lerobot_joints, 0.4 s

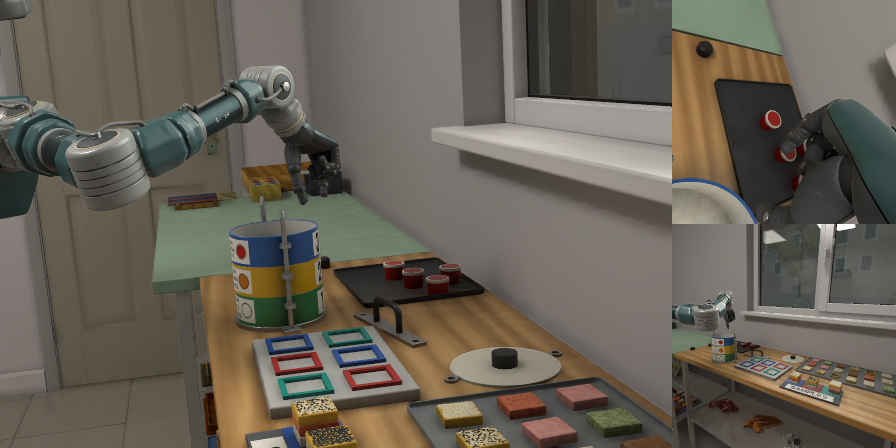R joints 112 109 -95 109 89 -69 -10, 392 -501 1046, 3 -10 -99, 99 16 2, 33, tips 15 14 124, 15 80 125, 6 44 74, -10 40 66, -21 39 60. Torso joints 683. Base. Camera -713 -1540 1272, 73 66 -18, 66 -75 -7
{"j1.pos": 112.0, "j2.pos": 108.5, "j3.pos": -95.2, "j4.pos": 109.4, "j5.pos": 89.0, "j6.pos": -68.7, "j7.pos": -10.3, "grip.pos": 34, "thumb_x.pos": 15.0, "thumb_y.pos": 14.0, "thumb_z.pos": 124.1, "index_x.pos": 15.4, "index_y.pos": 79.7, "index_z.pos": 125.4, "middle_x.pos": 6.4, "middle_y.pos": 43.5, "middle_z.pos": 74.2, "ring_x.pos": -9.9, "ring_y.pos": 40.4, "ring_z.pos": 66.0, "little_x.pos": -21.0, "little_y.pos": 38.9, "little_z.pos": 59.6, "t1.pos": 682.7, "forward.pos": 0.0, "left.pos": 0.0, "turn_left.pos": 0.0}

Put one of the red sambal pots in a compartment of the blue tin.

{"j1.pos": 108.5, "j2.pos": 91.4, "j3.pos": -99.7, "j4.pos": 90.9, "j5.pos": 94.5, "j6.pos": -61.8, "j7.pos": -13.3, "grip.pos": 35, "thumb_x.pos": 15.1, "thumb_y.pos": 13.1, "thumb_z.pos": 124.1, "index_x.pos": 15.4, "index_y.pos": 79.5, "index_z.pos": 125.4, "middle_x.pos": 6.4, "middle_y.pos": 44.0, "middle_z.pos": 74.5, "ring_x.pos": -10.0, "ring_y.pos": 40.4, "ring_z.pos": 65.8, "little_x.pos": -21.0, "little_y.pos": 39.0, "little_z.pos": 59.1, "t1.pos": 681.8, "forward.pos": -0.1, "left.pos": 0.0, "turn_left.pos": 0.0}
